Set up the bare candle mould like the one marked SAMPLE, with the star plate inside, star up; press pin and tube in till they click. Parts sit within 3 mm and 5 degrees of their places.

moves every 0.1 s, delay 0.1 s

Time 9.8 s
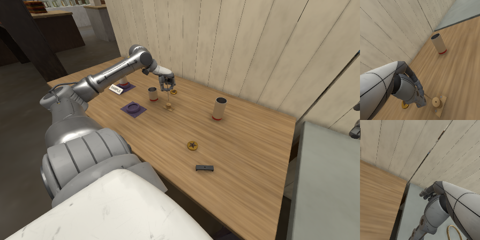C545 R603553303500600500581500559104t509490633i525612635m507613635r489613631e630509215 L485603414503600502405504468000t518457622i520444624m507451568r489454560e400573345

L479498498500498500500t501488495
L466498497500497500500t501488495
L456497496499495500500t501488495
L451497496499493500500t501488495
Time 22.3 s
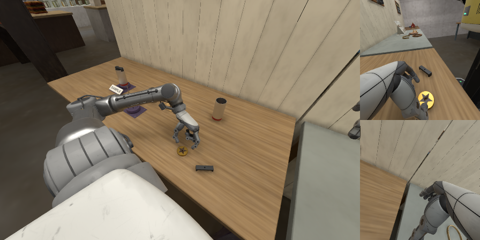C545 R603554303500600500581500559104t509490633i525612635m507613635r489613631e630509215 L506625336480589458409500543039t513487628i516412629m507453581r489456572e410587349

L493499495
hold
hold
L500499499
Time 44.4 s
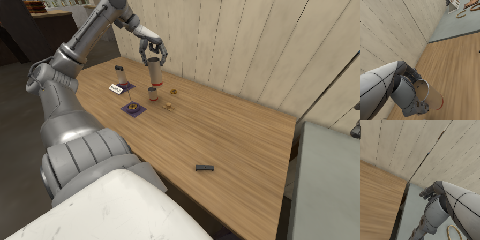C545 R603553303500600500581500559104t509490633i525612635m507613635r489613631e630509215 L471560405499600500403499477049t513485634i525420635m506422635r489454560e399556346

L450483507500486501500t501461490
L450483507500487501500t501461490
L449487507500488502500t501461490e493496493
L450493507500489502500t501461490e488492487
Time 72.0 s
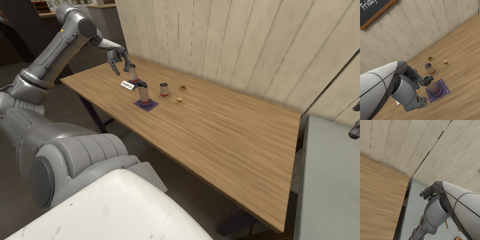C545 R603554303500600500581500559104t509490633i525612635m507613635r489613631e630509215 L433571406500600497445498417029t515472634i525427635m507427635r489457571e380566322

hold
hold
hold
hold
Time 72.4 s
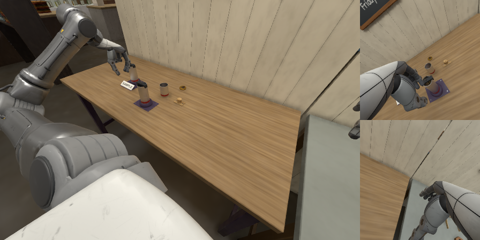C545 R603554303500600500581500559104t509490633i525612635m507613635r489613631e630509215 L433571406500600497445498417029t515472634i525427635m507427635r489457571e380566322

hold
hold
hold
hold
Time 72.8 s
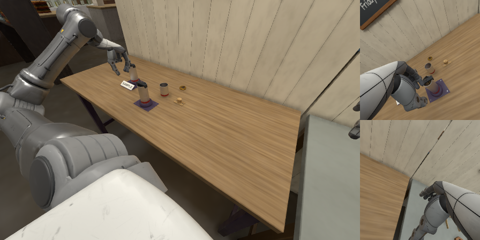C545 R603554303500600500581500559104t509490633i525612635m507613635r489613631e630509215 L433571406500600497445497417029t515472634i525427635m507427635r489457571e380565322

done
